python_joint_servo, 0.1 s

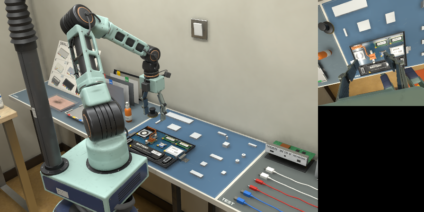R joints -57 43 -58 110 46 53 -13, 475 108 920, 0 0 -100, -18 -98 0, 90. Torso joints 362. Base. Camera -665 -659 1655, 75 49 -45, 52 -85 -6
arm.servo_j([-1.004, 0.745, -1.009, 1.928, 0.800, 0.931, -0.228])
arm.gripper.move(0.090)
torso.move(0.362)
base.move(0.000, 0.000, 0.000)

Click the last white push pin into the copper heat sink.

finish()
